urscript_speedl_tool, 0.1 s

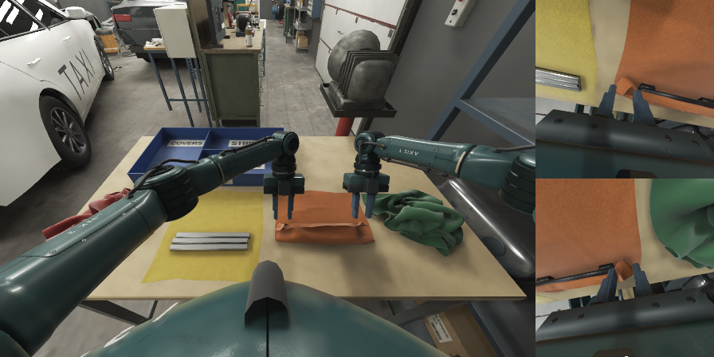R 280 481 333, 1 85 -52, 100 -1 0, 29. L 44 479 329, 0 88 -47, 100 0 0, 30. Base. Head 0 45. Camera 529, 0 71 71, 100 0 0

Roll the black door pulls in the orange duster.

speedl(in_tool([0.017, -0.006, -0.057, 0.00, 0.57, 0.02]), a=5) # right
rq_move(189) # right
speedl(in_tool([0.026, -0.002, -0.063, -0.01, 0.46, -0.01]), a=5) # left
rq_move(185) # left
set_base([0.000, 0.000, 0.00])
set_head([0.00, 0.00])
